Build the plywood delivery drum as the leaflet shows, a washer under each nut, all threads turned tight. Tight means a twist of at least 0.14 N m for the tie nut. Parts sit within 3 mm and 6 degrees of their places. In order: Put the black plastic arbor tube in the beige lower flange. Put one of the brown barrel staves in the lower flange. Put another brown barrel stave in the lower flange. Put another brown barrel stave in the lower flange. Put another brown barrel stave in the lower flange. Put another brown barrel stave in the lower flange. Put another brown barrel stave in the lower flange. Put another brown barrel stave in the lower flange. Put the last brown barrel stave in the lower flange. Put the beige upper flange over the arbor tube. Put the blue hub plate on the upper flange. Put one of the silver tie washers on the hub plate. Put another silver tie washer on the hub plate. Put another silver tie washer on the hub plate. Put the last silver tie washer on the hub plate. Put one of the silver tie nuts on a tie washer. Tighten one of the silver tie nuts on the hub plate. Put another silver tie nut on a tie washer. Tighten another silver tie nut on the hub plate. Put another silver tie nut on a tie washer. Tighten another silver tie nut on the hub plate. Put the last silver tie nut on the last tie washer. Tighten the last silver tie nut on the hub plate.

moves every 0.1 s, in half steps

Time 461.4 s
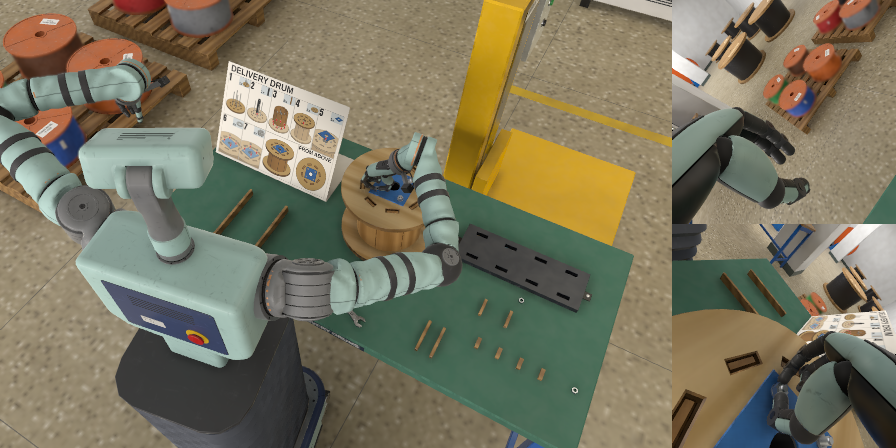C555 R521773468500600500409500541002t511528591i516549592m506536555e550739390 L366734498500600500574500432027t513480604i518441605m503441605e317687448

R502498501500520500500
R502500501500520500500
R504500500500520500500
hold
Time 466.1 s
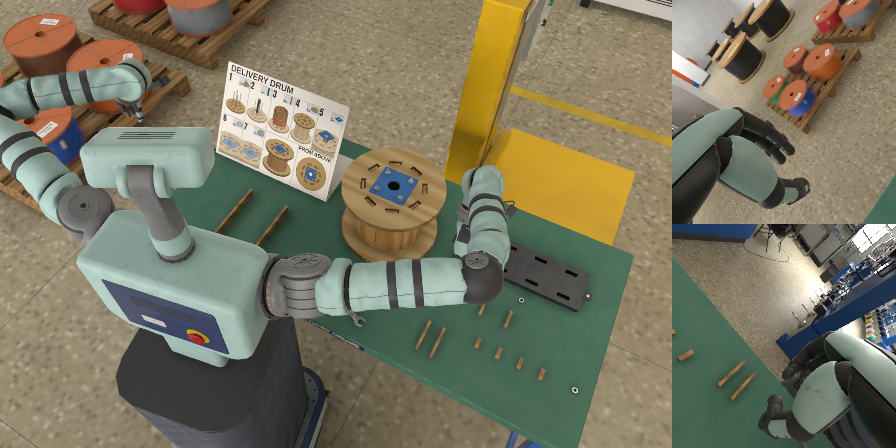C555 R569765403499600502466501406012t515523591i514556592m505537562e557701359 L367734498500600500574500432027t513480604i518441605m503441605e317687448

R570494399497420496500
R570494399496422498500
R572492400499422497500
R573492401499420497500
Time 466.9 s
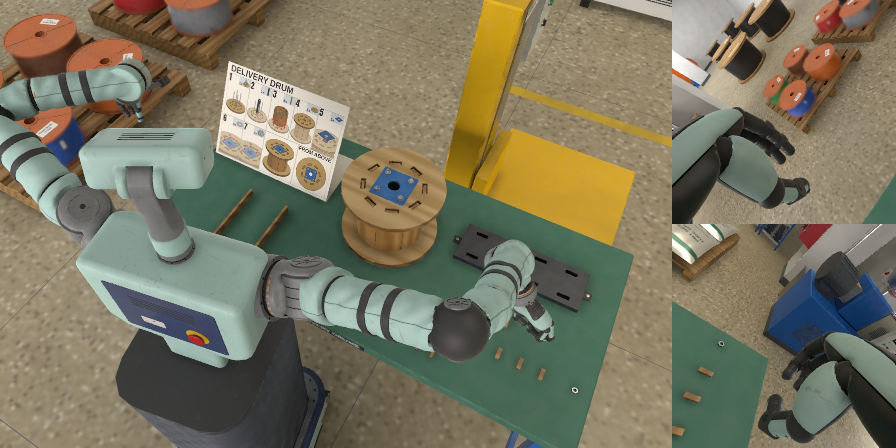C555 R599763362500600500572500430012t515523591i514556592m505537563e541683328 L367734498500600500574500432027t513480604i518441605m503441605e317687448

R531494457501466498500
R517496475501478498500e486500479
R505496489
hold
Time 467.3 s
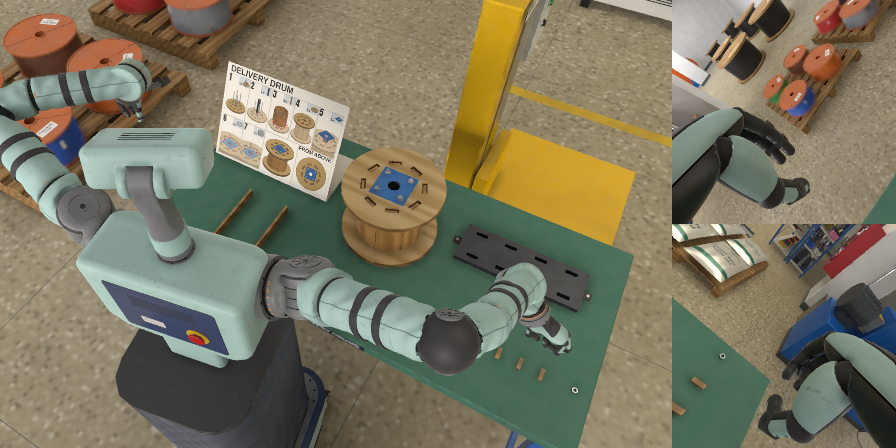C555 R604763356500600500583500444012t515523591i514556592m505537563e538682323 L367734498500600500574500432027t513480604i518441605m503441605e317687448

hold
hold
hold
B500499502
B498496510
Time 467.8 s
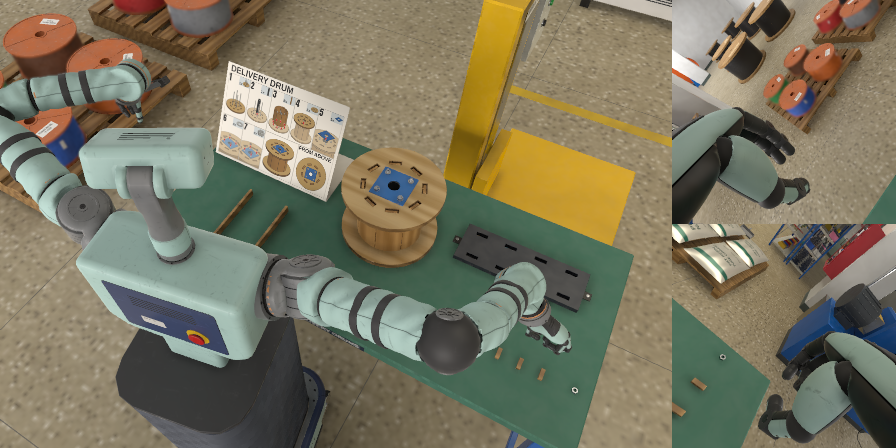C555 R604763357500600500583500444012t515523591i514556592m505537563e538682324 L366734498500600500574500433027t513480604i518441605m503441605e317687448

R501498498 B496490525
B494483541
B492477554
B491474562
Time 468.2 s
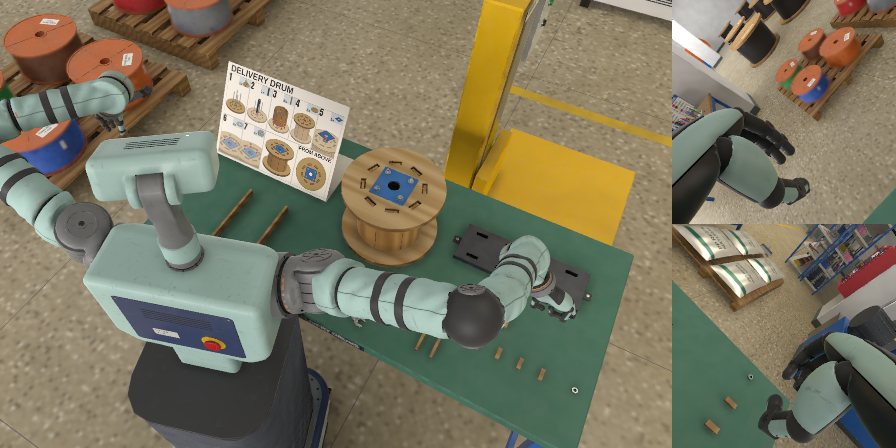C555 R611763376500600500590500456012t515523591i514556592m505537563e549682333 L356735483501600500582500443027t513480604i518441605m503441605e315687430

B491473564
B491474562
L496500503 B492476556
B493481545
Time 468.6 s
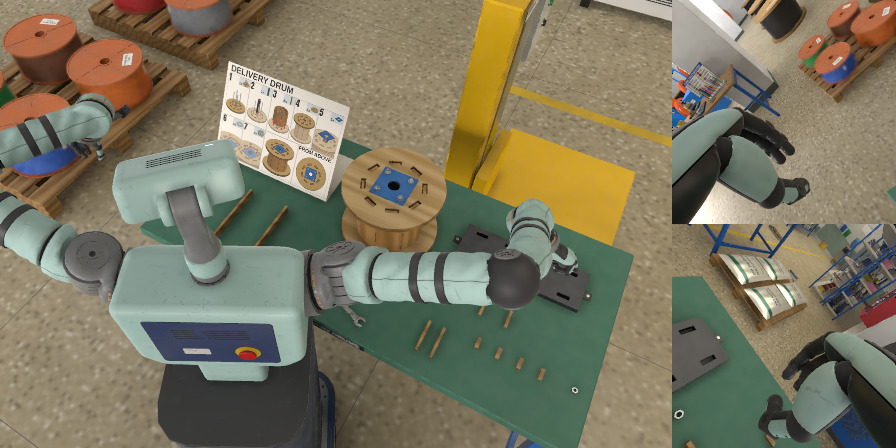C555 R618764400500600501596500471012t515523591i514556592m505537563e564682350 L349734464500600501591500458027t513480604i518441605m503441605e316687402

B495488530
B498495514
hold
hold
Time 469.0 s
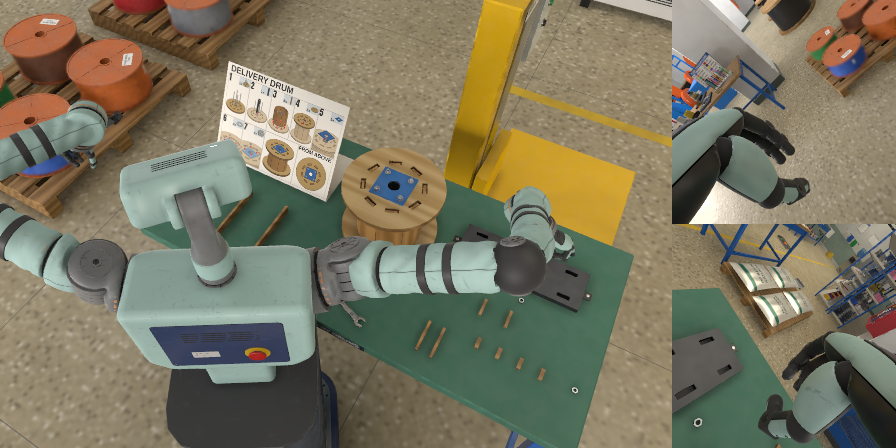C555 R618763409500600500597500477012t515523591i514556592m505537563e568682356 L346734457500600501593500463027t513480604i518441605m503441605e317687393

hold
hold
hold
hold
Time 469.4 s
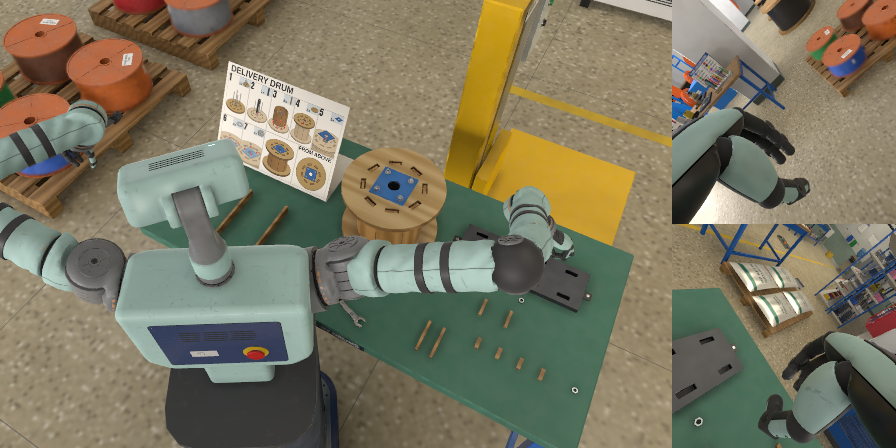C555 R619763409500600500597500477012t515523591i514556592m505537563e568682356 L346734458500600501593500463027t513480604i518441605m503441605e318687393

R499496497
hold
hold
R496518498
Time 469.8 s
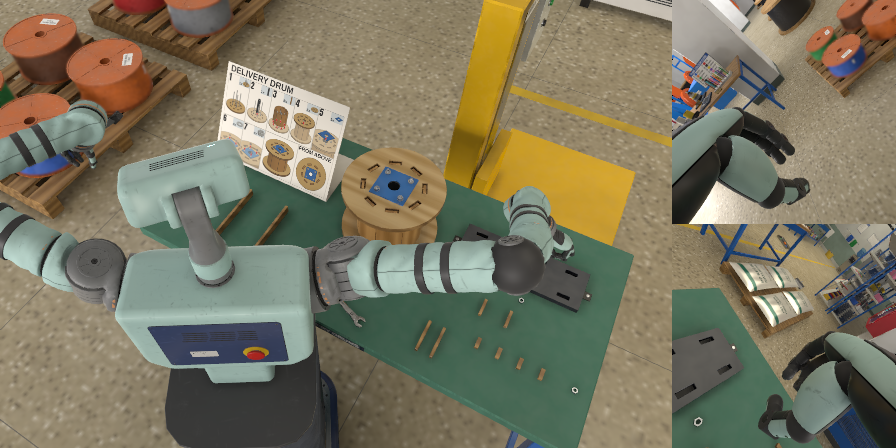C555 R618763409500600500597500477012t515523591i514556592m505537563e568682356 L346734458500600501593500463027t513480604i518441605m503441605e318687393

R498542499
R498562499
R497578501
R496590500
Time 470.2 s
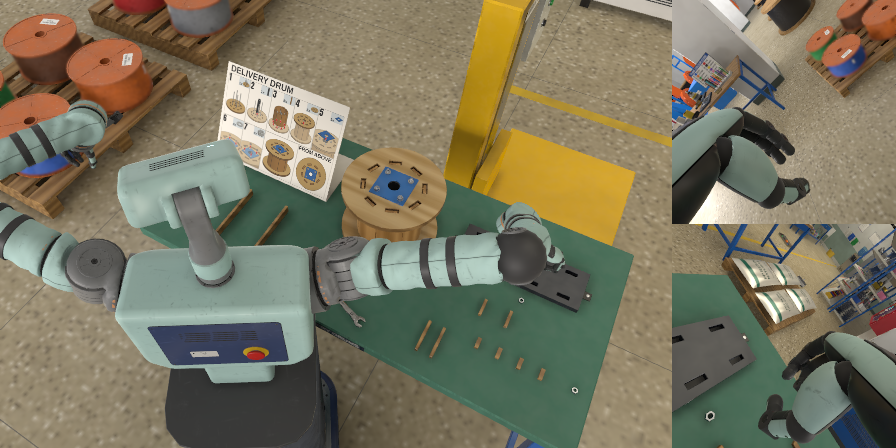C555 R618780410500600500597500477012t515523591i514556592m505537563e571686362 L346734458500600501593500463027t513480604i518441605m503441605e318687393

R496596500
R496598500
R494596499
R495586497
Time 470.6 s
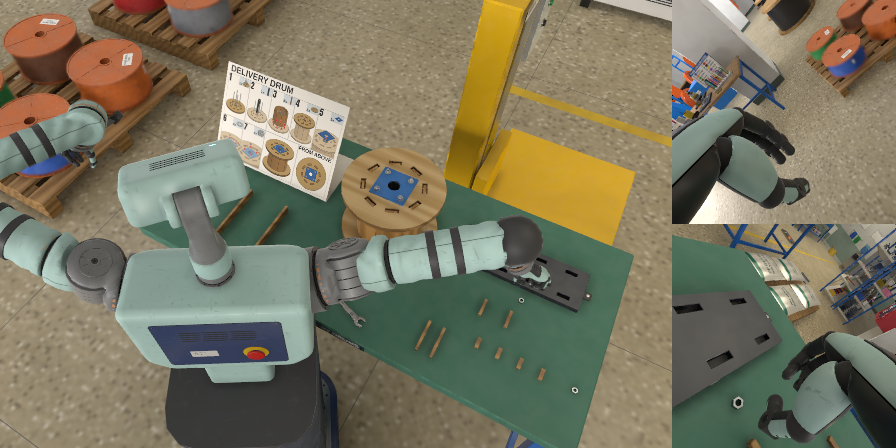C555 R617802410500600500597500477012t515523591i514556592m505537563e576696376 L346734458500600501593500463027t513480604i518441605m503441605e318687393

R496572498
R498556499
R499538497
R499516497
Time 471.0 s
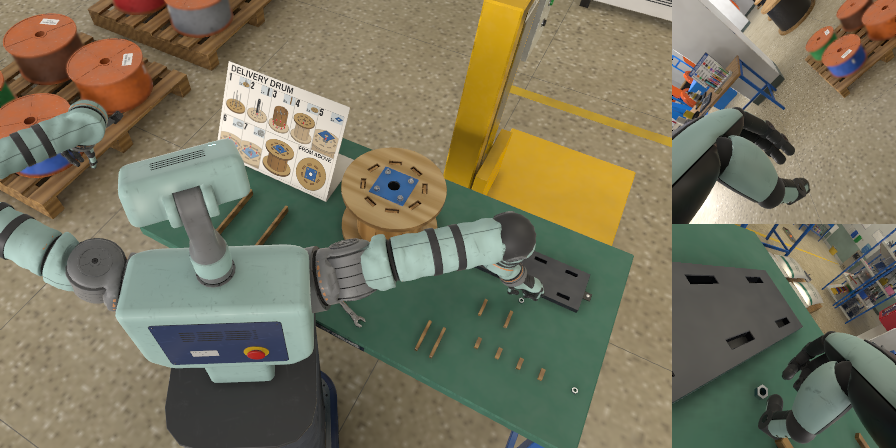C555 R617814410500600500597500477012t515523591i514556592m505537563e577705384 L346734458500600501593500463027t513480604i518441605m503441605e318687393

hold
R498496499
hold
hold
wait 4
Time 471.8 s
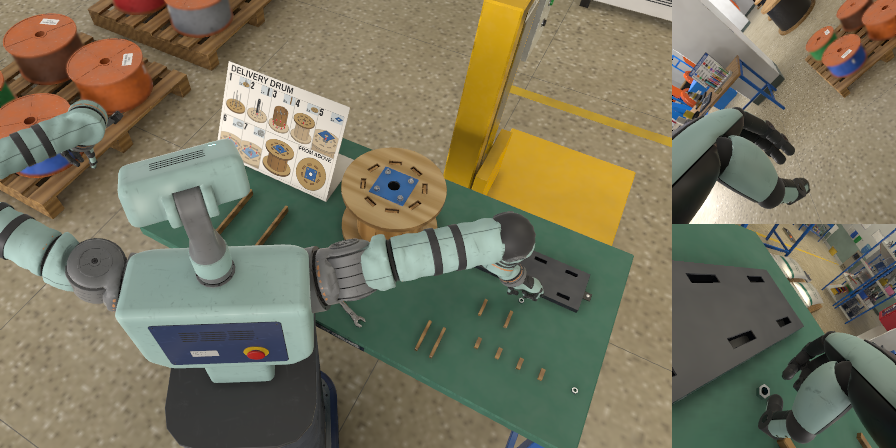C555 R617814410500600500597500477012t515523591i514556592m505537563e577705385 L346734458500600500593500463027t513480604i518441605m503441605e318687393

R503512499499492497500
R505528498500484496500e499524524
R505526498500488496500e499522520
R504518497499494497500e500518509
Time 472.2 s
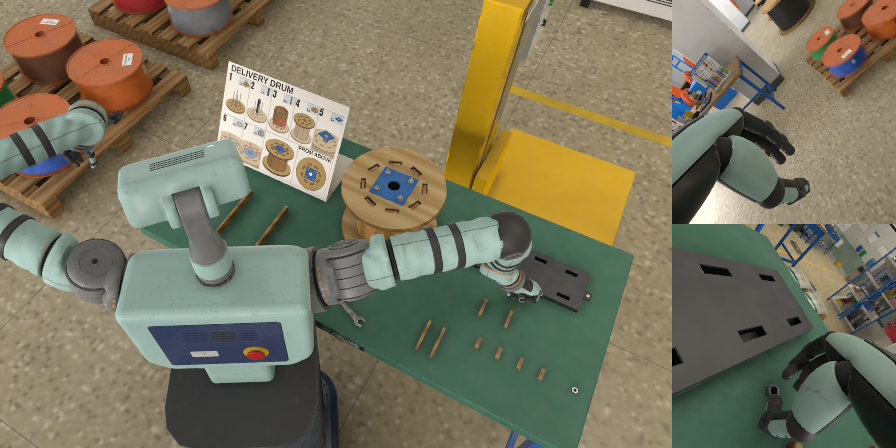C555 R618819410502600500599498484012t515523591i514556592m505537563e577709388 L346734458500600500593500463027t513480604i518441605m503441605e318687393

R500516496e499516511
R499512497
R498504499
hold
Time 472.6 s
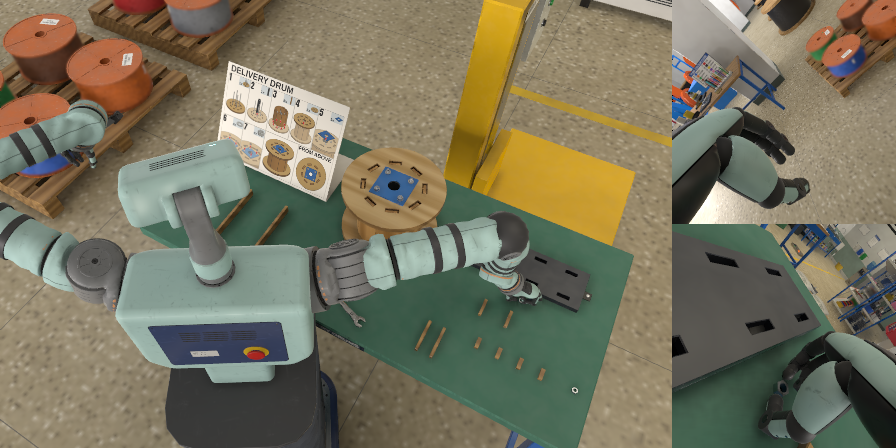C555 R618822410503600500599497485011t515523591i514556592m505537563e577712390 L346734458500600501593500463027t513480604i518441605m503441605e318687393

hold
R499498497
Rt500502500i500497500
Rt500505500i501495500
Ri501495500
Ri501495500
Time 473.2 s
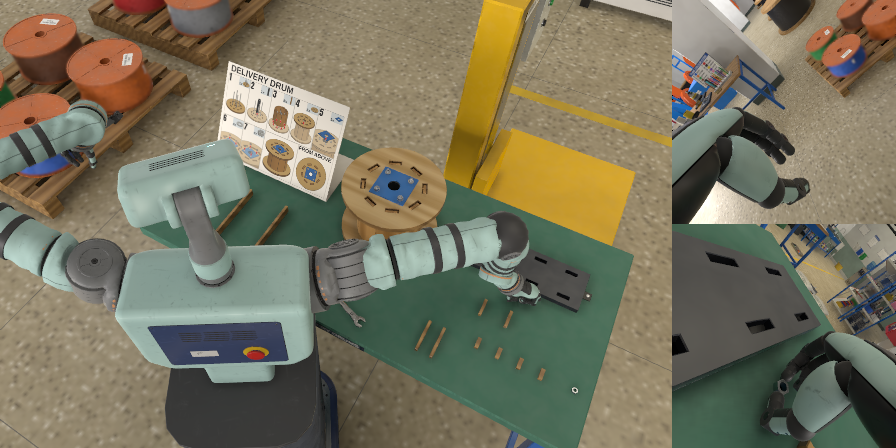C555 R618822410503600500599497485006t515526591i515552592m505537563e577712390 L346734458500600500593500463027t513480604i518441605m503441605e318687393

Ri500495500
Rt500501500i500497500
Rt500499499i500499499
Rt500501498i500497498m500500498
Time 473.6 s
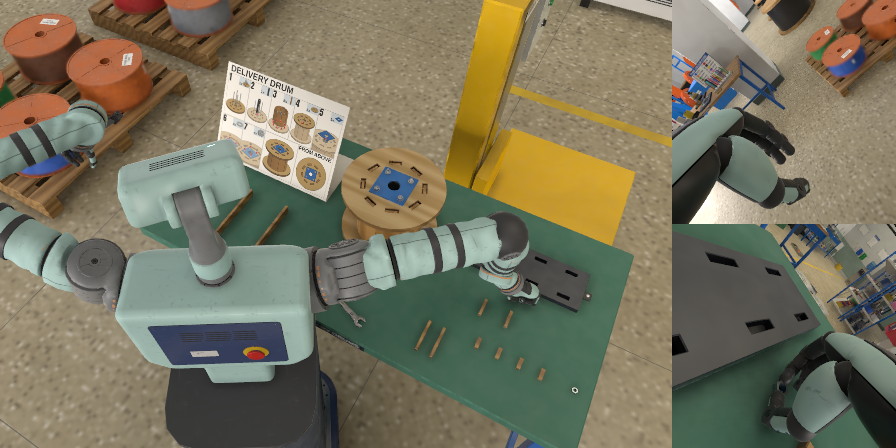C555 R618822410503600500599497485004t515527591i515550592m505537563e577712390 L346734458500600500593500463027t513480604i518441605m503441605e318687393

Rt501504497i501495497m500500497
hold
Rt501506498i501494498m500500497
hold
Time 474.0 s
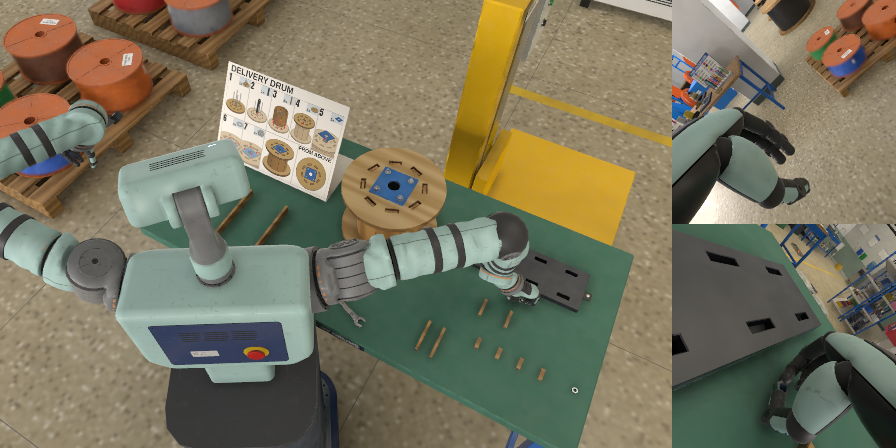C555 R618822410503600500599497485003t515527590i515549591m505537559e577712390 L346734458500600500593500463027t513480604i518441605m503441605e318687393

Rm500500497
R499494497t500506498
R499492497
R498488499m500500498
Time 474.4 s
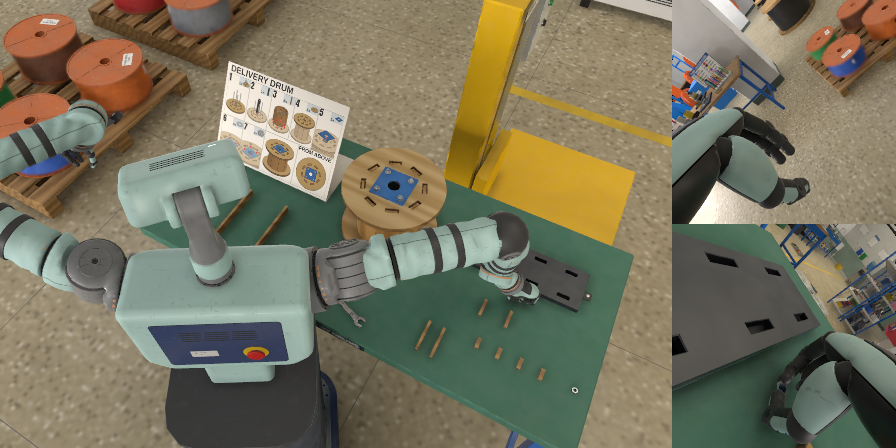C555 R618822410503600500599497485003t515527590i515548592m505537557e577711389 L346734458500600500593500463027t513480604i518441605m503441605e318687393

R498482499
R499480497
R499480497m500500498
R498476499
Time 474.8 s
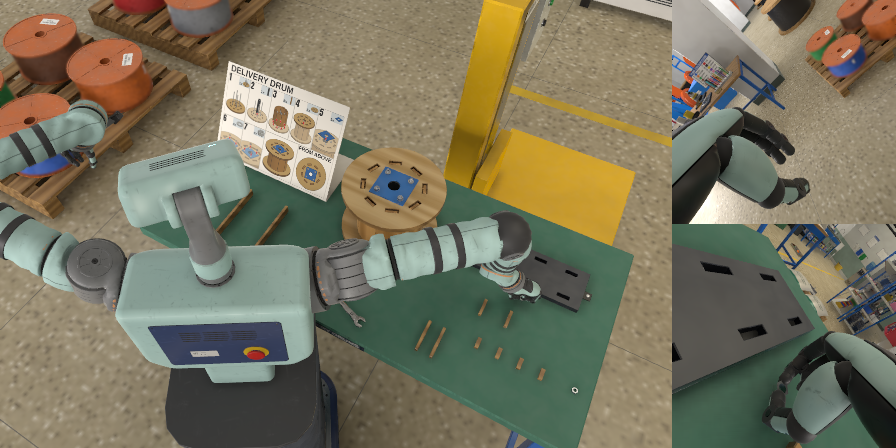C555 R618818410503600500599497485003t515527590i515549592m505537555e577708388 L346734458500600501593500463027t513480604i518441605m503441605e318687393

R498474499
R499484497m500501499
hold
hold
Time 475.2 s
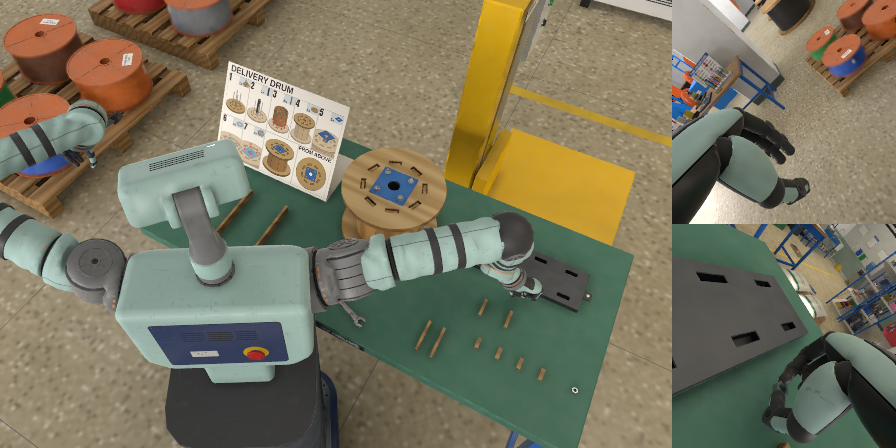C555 R618816410503600500599497485004t515527590i515549592m505538553e577706386 L346734458500600500593500463027t513480604i518441605m503441605e318687393

R493484505501496503500
R482470513502490505500
R468460524503480504500
R453450534501468503500
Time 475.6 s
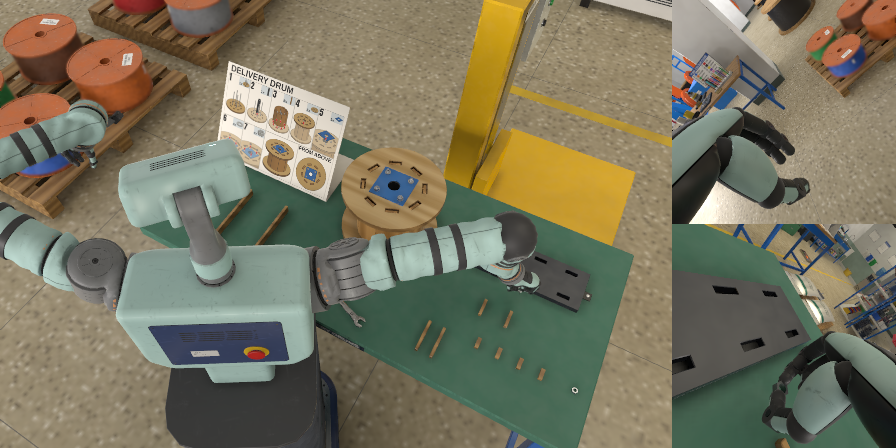C555 R615811413501600501600500494004t515527590i515549592m505538553e577702382 L346734458500600500593500463027t513480604i518441605m503441605e318687393

R439440545500460500500
R430434554500456500500
R425430558500454500500
R425430558500452500500
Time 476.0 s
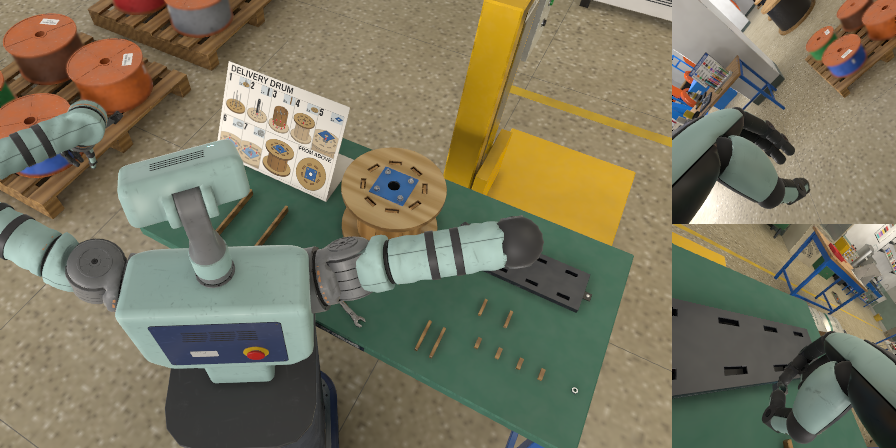C555 R600797425501600500597499526004t514527590i515549592m505538553e575694374 L346734458500600500593500463027t513480604i518441605m503441605e318687393

R425430558499452502500
R425428558499452502500
R425428558502452501500
R425430558502452501500
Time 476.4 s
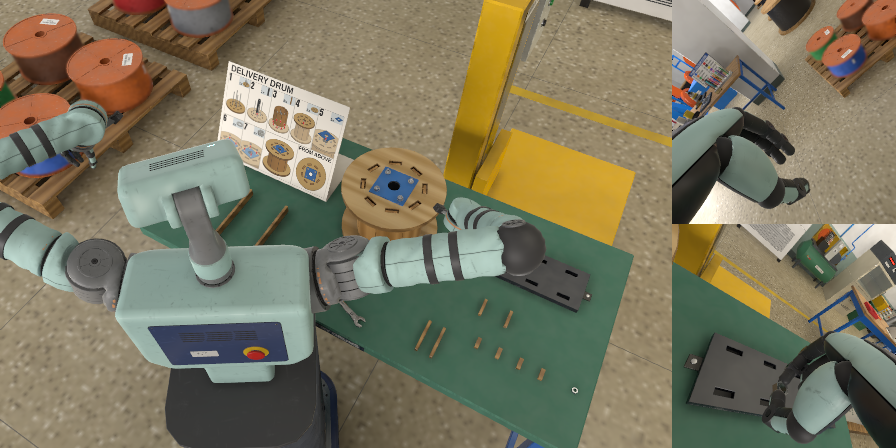C555 R584782439501600500581499559004t514527590i515549592m505538553e573689368 L346734458500600500593500463027t513480604i518441605m503441605e318687393

R425430558499452502500
R425428558499452502500
R425428558502452501500
R425432558502452501500
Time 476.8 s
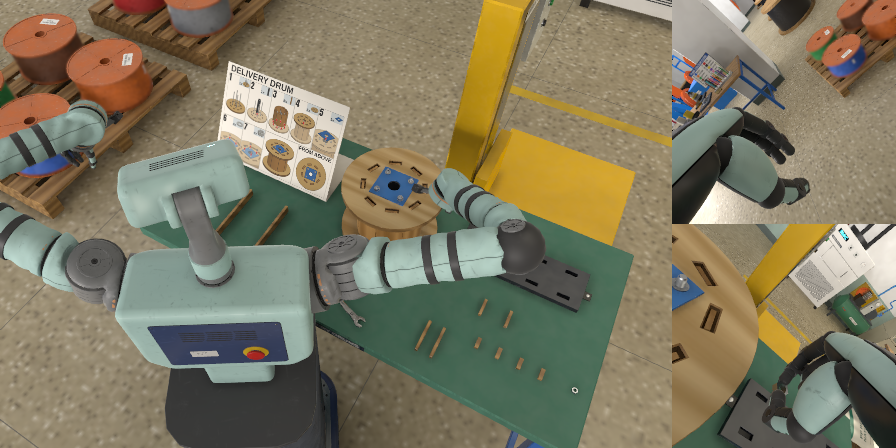C555 R567766452501600500554499584004t514527590i515549592m505538553e573688368 L346734458500600500593500463027t513480604i518441605m503441605e318687393

R427444555499454502500
R430458554499456502500
R436476550502460501500
R440490548502464501500
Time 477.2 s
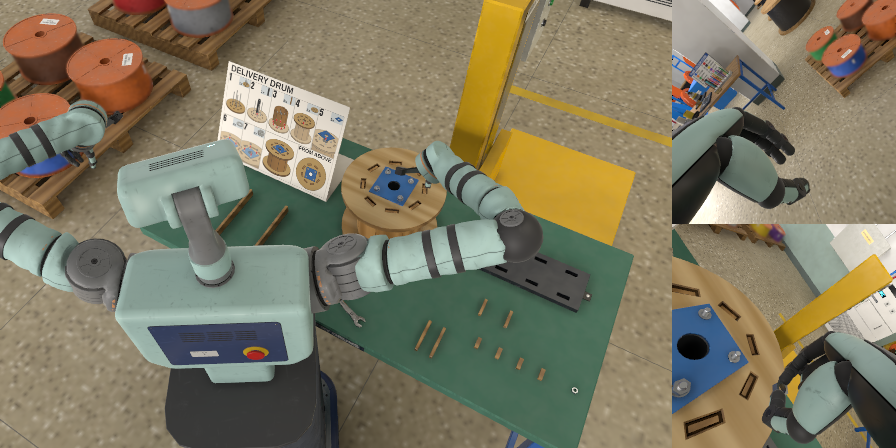C555 R552758464501600500524500597004t514527590i515549592m505538553e574690376 L346734458500600501593500463027t513480604i518441605m503441605e318687393

R436508550501462503500
R431522552501460503500
R434530549502462501500e494526573
R440532546502466501500e489522569
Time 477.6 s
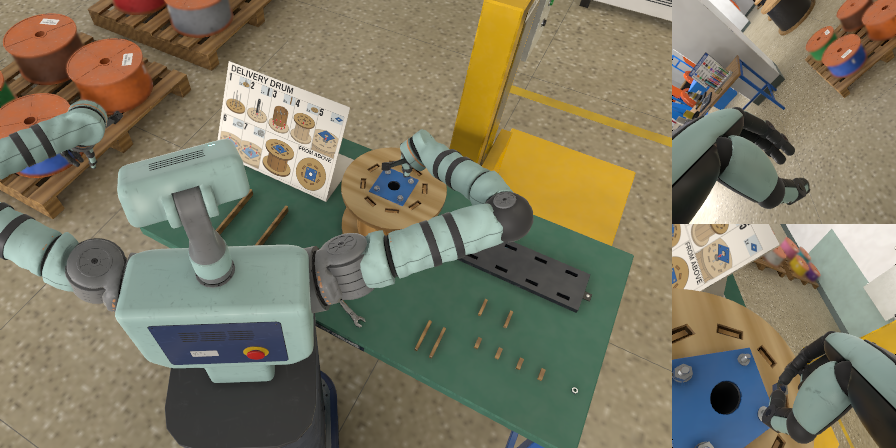C555 R538762476500600500494500600004t514527590i515549592m505538553e574696391 L346734458500600501593500463027t513480604i518441605m503441605e318687393

R455526535500474500500
R468520522501482498500
R484506510503490499500
hold
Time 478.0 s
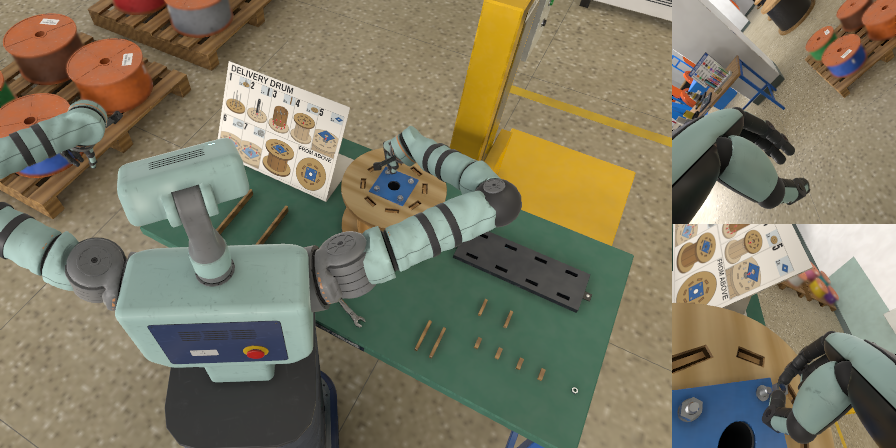C555 R530767482501600500479500598004t514527590i515549592m505538553e572699399 L346734458500600500593500463027t513480604i518441605m503441605e317687393

hold
R501498498
hold
R498504499503500504500
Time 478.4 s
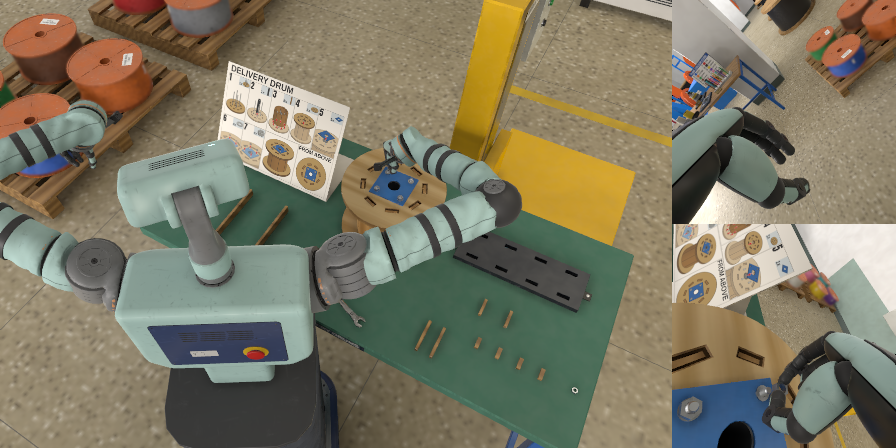C555 R530767482501600501479500598004t514527590i515549592m505538553e572699400 L346734458500600501593500463027t513480604i518441605m503441605e318687393

R496510498504500505500
R496512498504500505500
R496510498504500505500
R498506499504500502500
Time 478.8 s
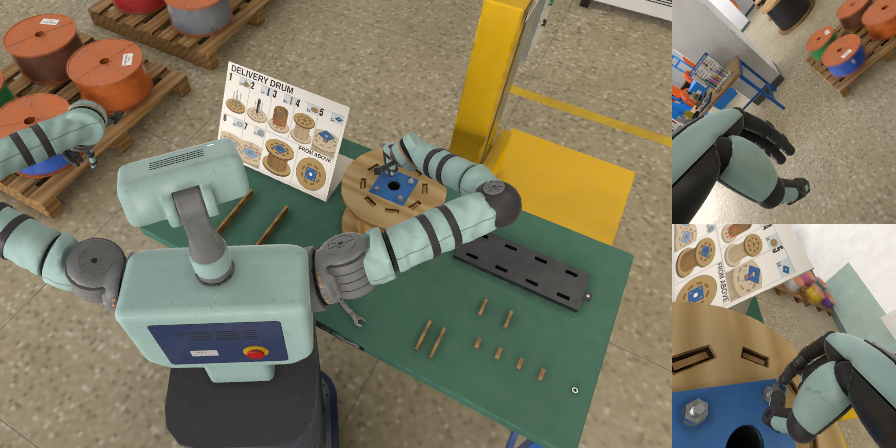C555 R530770483497600503479496598004t514527590i515549592m505538553e572701399 L346734458500600500593500463027t513480604i518441605m503441605e317687393

R500502500
hold
R501498498t501505498i501494496
hold
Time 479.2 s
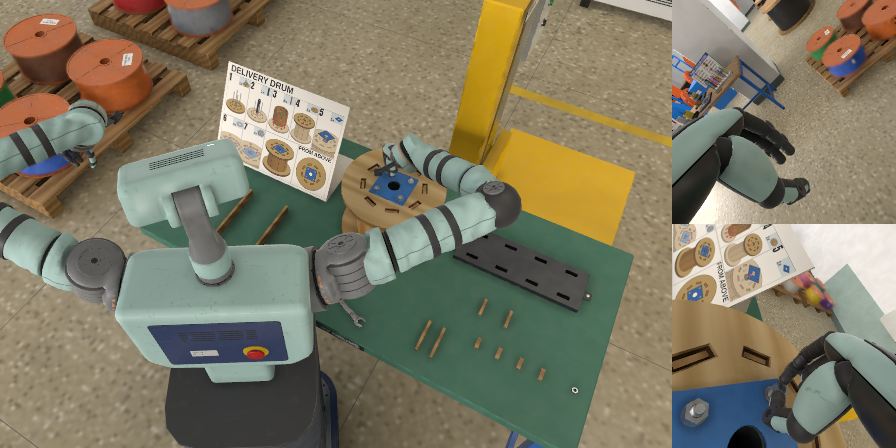C555 R530771483497600504479495598004t515527590i515549592m505538553e572701400 L346734458500600501593500463027t513480604i518441605m503441605e318687393

hold
hold
R500498500
hold
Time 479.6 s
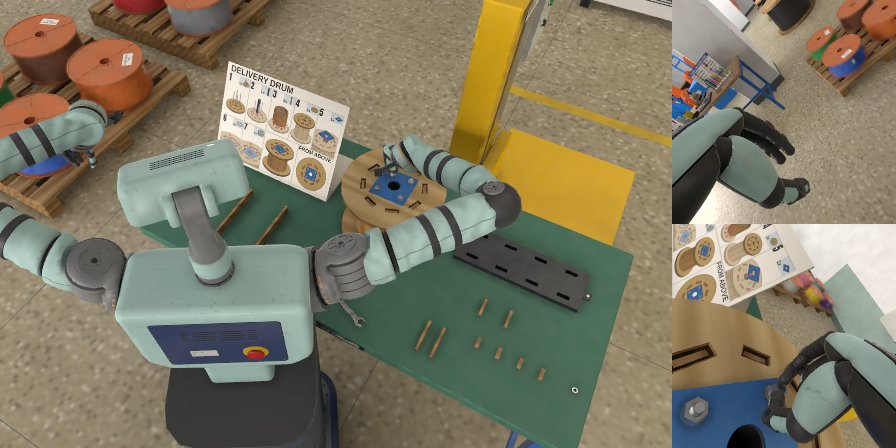C555 R530771483497600504479495598004t515527590i515548591m505538553e572701400 L346734458500600501593500463027t513480604i518441605m503441605e318687393

R500500500
hold
hold
R499498497
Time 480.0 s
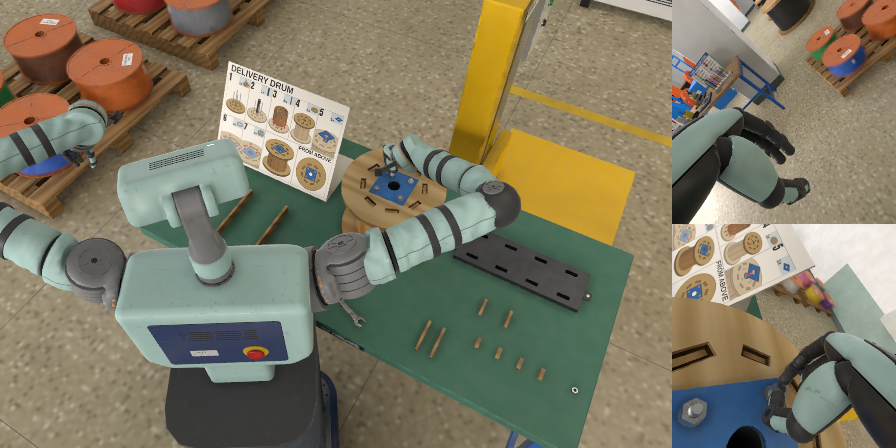C555 R530771483497600504479495598004t515527590i515548591m505538553e572701400 L346734458500600500593500463027t513480604i518441605m503441605e318687393

R499500497
R499502497
R501502498
R501502498
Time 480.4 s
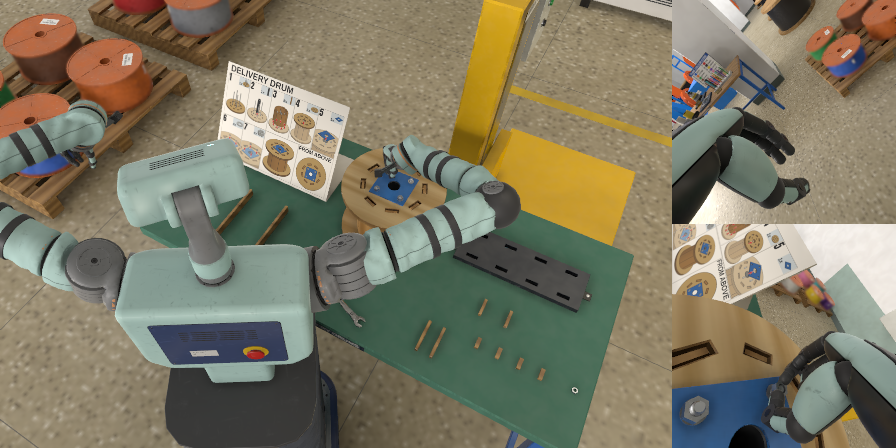C555 R530772483497600504479495598004t515527590i515548591m505538553e572702400 L346734458500600501593500463027t513480604i518441605m503441605e318687393

R499502497
hold
hold
hold
R499498497498524499500t500507498i501493497
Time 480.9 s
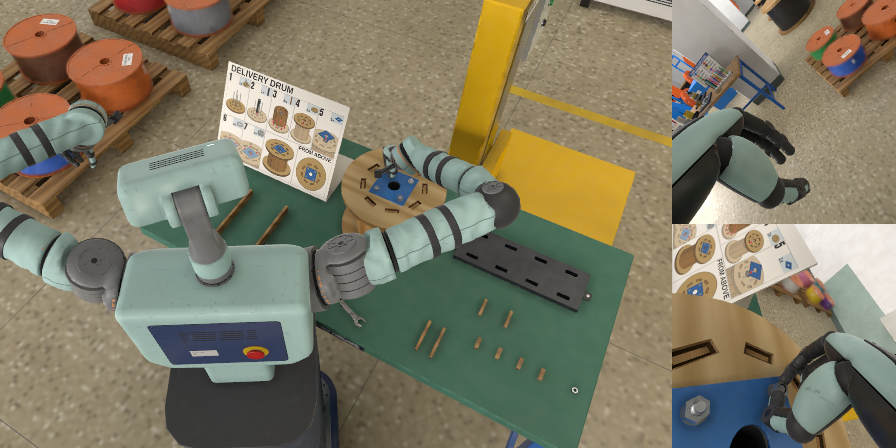C555 R530772483497600504479495598004t515527590i515548591m505538553e572702400 L346734458500600500593500463027t513480604i518441605m503441605e318687393

R499498497496550498500t501511496i502490494
R499498497496568498500t501512495i502488493
R499498497496584498500
R499498497496596498500t501511495
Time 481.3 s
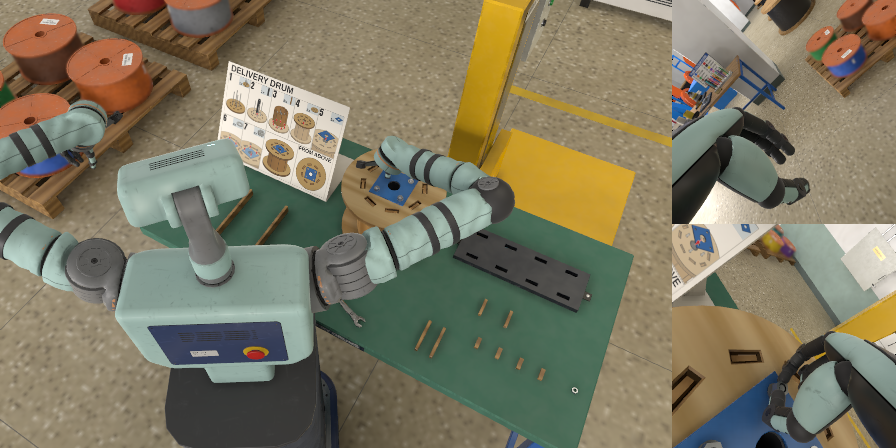C555 R530772483499600502529498596003t515527590i518548591m505538553e570704406 L346734458500600501593500463027t513480604i518441605m503441605e318687393

R499498497496604500500t501510496i500489494e460508574
R499498497497608501500i499490494
R497498496498608499500t502509496i500491495e444502579
R497498496498610499500i501491495e434484576 Le500498500
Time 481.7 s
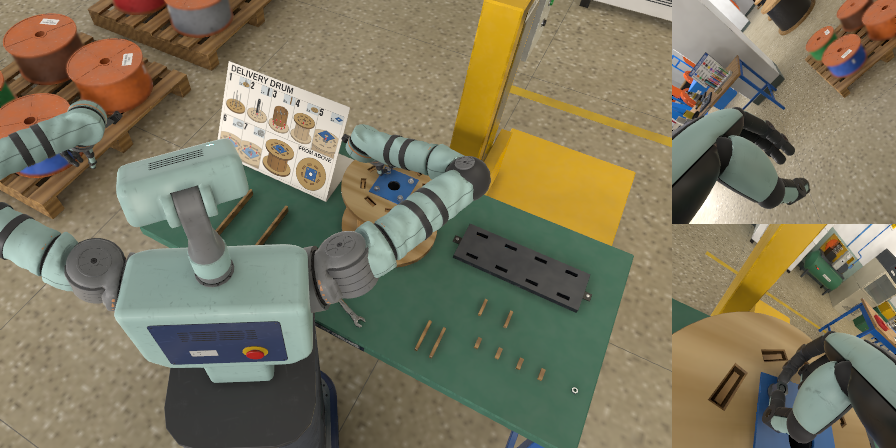C555 R530772482499600500589501546003t514527591i517548591m505538553e561705422 L345734458500600501593500463027t513480604i518441605m503441605e318687393

R499498497501610498500t502508496i500492495
R499498497501610498500t502507497e439498558
R497496496498610499500i499493496
R498496499500612500500t502508497
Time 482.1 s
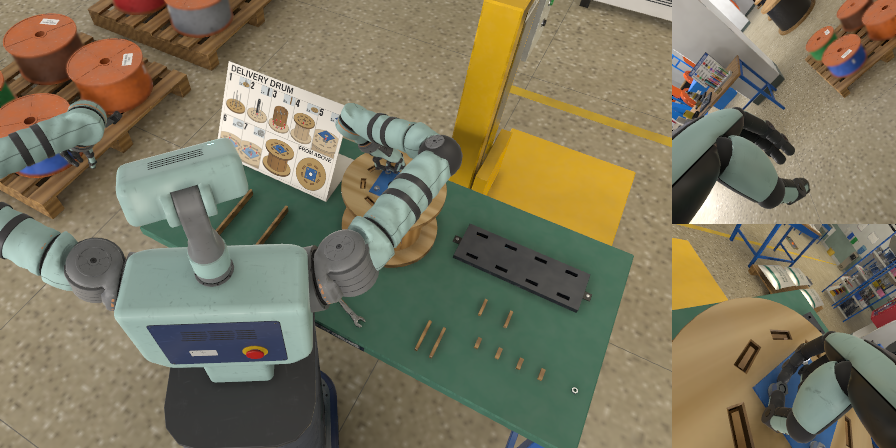C555 R530772482500600501597500474004t515527590i517548591m505538553e548704434 L345734458500600501593500463027t513480604i518441605m503441605e318686393

R498498499500612500500i500492496
R497498496500610500500
R496498498500610500500
R498498499502610501500
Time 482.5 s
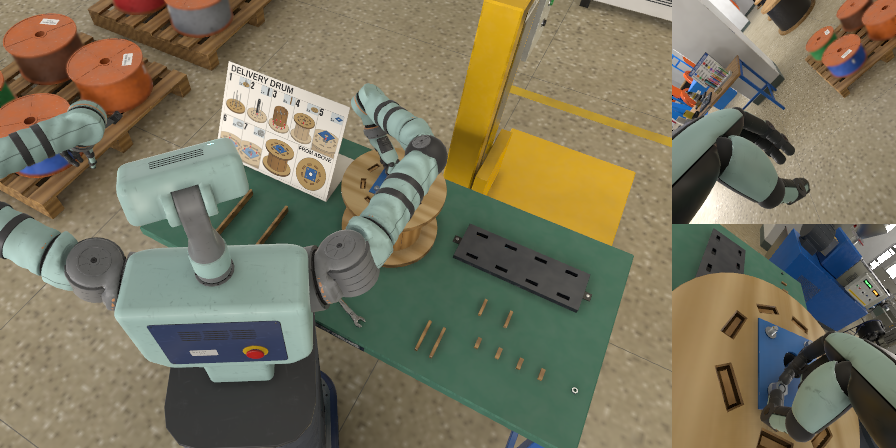C555 R529772482500600500534500406003t516527591i515548592m505538553e543710438 L346734458500600501593500463027t513480604i518441605m503441605e318687393

R498498499502608501500t500506497i502493496
R498498499500608500500i501494496
R500498500500608500500t500505498i501494497
R501498498502610501500
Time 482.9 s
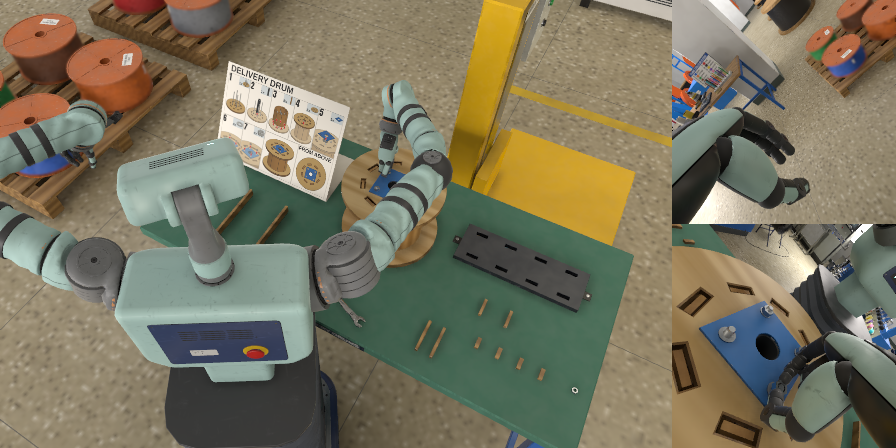C555 R529772482501600500453500412004t516527591i515548591m505538553e549720434 L346734458500600501593500463027t513480604i518441605m503441605e317687393

R501498498502610501500t499507497i501493496
R501498498502610501500
R501498498502610501500t500508497e551562427
R501498498504610502500
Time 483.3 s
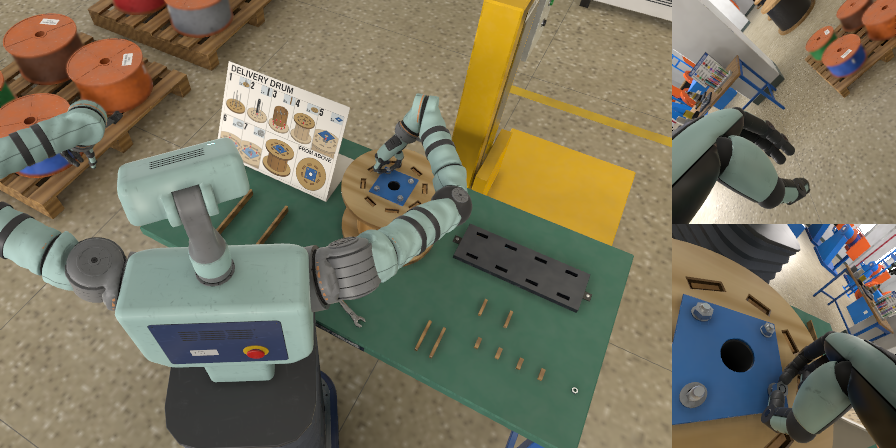C555 R529773483502600500403501476004t515527591i515548591m505538553e560734420 L346734458500600500593500463027t513480604i518441605m503441605e317687393

R500498500504612502500t501509496
R503498499503612504500i501492496
R501498498503610504500e512556432
R501498498502608501500
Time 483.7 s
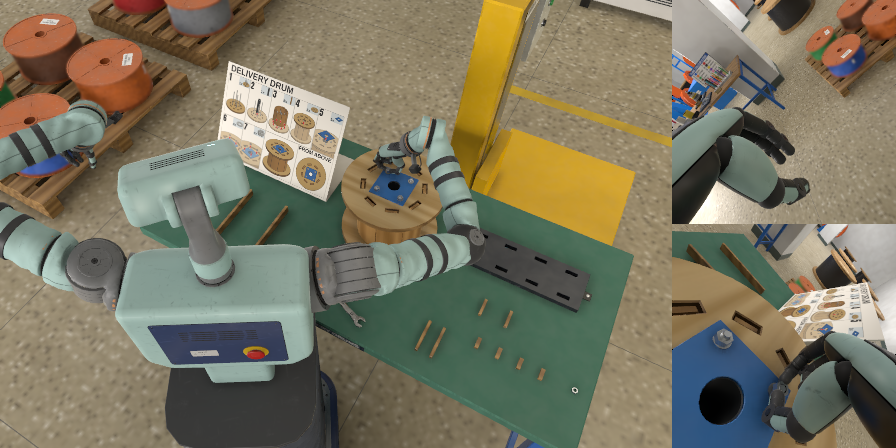C555 R529773483501600500413501548003t515527590i515548591m505538553e566746404 L346734458500600501593500463027t513480604i518441605m503441605e318687393

R501498498502602501500t501507497i502493497
R499496497502562501500t500502499i500498499
Rt500499500i500501500
Rt500498500
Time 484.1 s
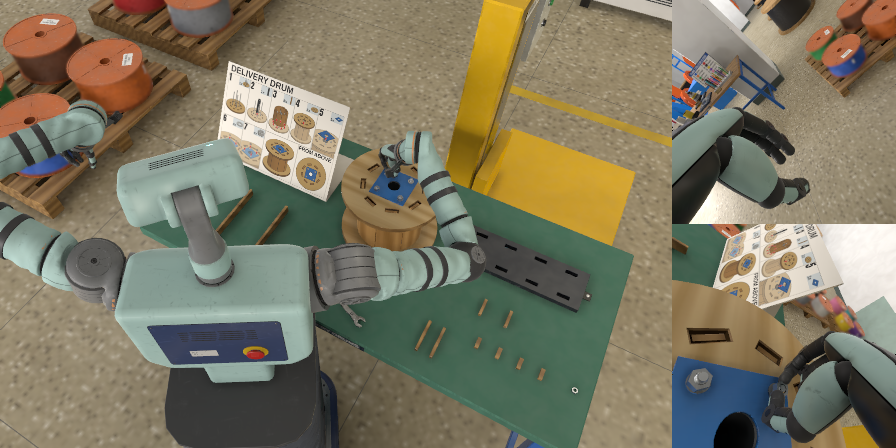C555 R530773483500600500454500589004t515527591i515549592m505538553e566750398 L346734458500600500593500463027t513480604i518441605m503441605e318687393

Rt500498500i500502500
Rt500497500i500503500
Rt500495500i499506500m500500501
Rt500497500m500499505
